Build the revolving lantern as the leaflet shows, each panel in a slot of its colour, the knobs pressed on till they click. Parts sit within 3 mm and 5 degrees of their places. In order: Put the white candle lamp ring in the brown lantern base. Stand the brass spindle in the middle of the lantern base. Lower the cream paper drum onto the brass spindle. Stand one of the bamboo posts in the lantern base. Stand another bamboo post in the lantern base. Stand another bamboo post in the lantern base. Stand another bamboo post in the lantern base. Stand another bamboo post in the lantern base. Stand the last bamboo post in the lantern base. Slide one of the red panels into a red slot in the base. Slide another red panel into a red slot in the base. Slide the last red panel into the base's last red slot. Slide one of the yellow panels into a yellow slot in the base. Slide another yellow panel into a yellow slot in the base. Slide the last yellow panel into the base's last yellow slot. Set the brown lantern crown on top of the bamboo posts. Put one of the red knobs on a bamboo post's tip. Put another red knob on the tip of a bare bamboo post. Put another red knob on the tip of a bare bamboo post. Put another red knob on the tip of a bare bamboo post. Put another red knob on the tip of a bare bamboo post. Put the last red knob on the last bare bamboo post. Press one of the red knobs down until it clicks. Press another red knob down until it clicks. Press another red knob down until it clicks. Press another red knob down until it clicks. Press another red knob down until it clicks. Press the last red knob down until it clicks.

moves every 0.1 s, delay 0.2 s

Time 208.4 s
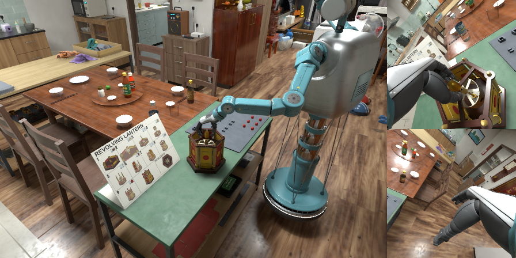C534 R641561689500600500437500577096t515488623i521606624m504606625e709559691 L515686513501600501596499472043t515482625i521424626m504424625e607631494

L500487500
L502474501
L511468510500498500500
L521472520500496500500
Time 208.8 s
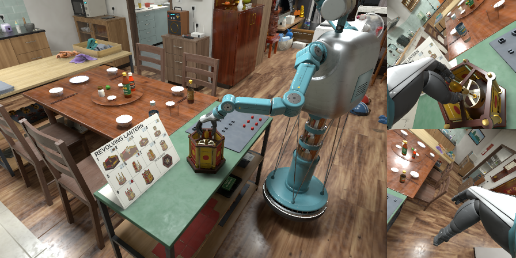C534 R641561689500600500437500577096t515488623i521606624m504606625e709559691 L515680514501600501596499472043t515482625i521424626m504424625e608630493

L531486529500494500500
L536501535500493500500
L538511537500493500500
L538516536500493500500
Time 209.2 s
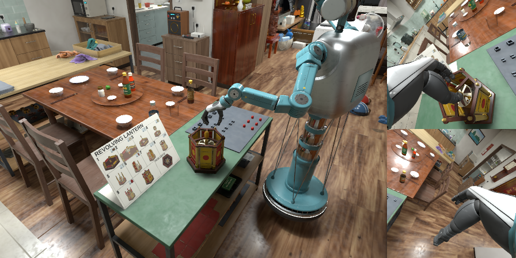C534 R641561689500600500437500577096t515488623i521606624m504606625e709559691 L528674527500600501598500481043t515482625i521424626m504424625e616632491

L537518536500493499500e517516504
L537519536500493499500
L537520536500494500500
L537520535501494500500
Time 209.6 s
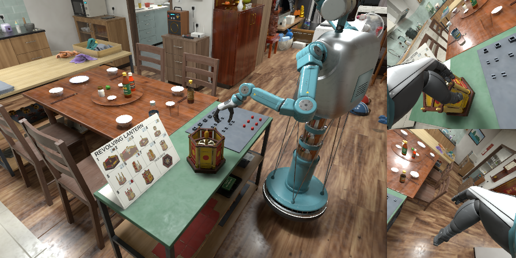C534 R641561689500600500437500577096t515488623i521606624m504606625e709559691 L544682543500600500600500492043t515482625i521424626m504424625e623639493

L537519535501493500500
L536519535500493499500
L536520535500493499500e511523521
L537520535500493500500e512522523
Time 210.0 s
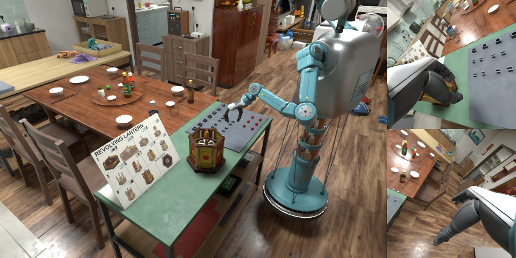C534 R641561689500600500437500577096t515488623i521606624m504606625e709559691 L558689556500600501600500501043t515482625i521424626m504424625e630650501

L537520535500493500500
L537520535500494500500
L536520535500494499500
L536521535500493499500
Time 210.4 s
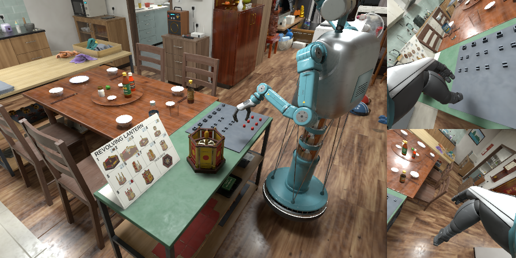C534 R641561689500600500437500577096t515488623i521606624m504606625e709559691 L575699574500600501599500512043t515482625i521424626m504424625e636660512

L535524534500493500500e518515531
L534528533500494500500e507510524
L530533529500495500500e498507518
L525536524500496500500e495506516
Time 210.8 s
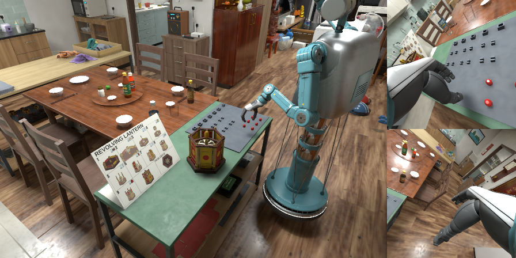C534 R641561689500600500437500577096t515488623i521606624m504606625e709559691 L588708587500600500598500521043t515482625i521424626m504424625e643666525

L516531514500497499500e492504510
L507523507e489501503
L502513502e491500500
hold
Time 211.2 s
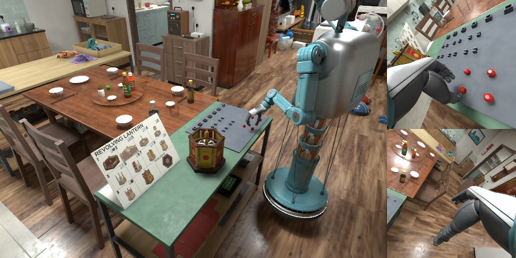C534 R641561689500600500437500577096t515488623i521606624m504606625e709559691 L595721594500600500597500525043t515482625i521424626m504424625e640668530

L500500499500500500500
hold
hold
hold
L500507500t500494500i500506500m500505500
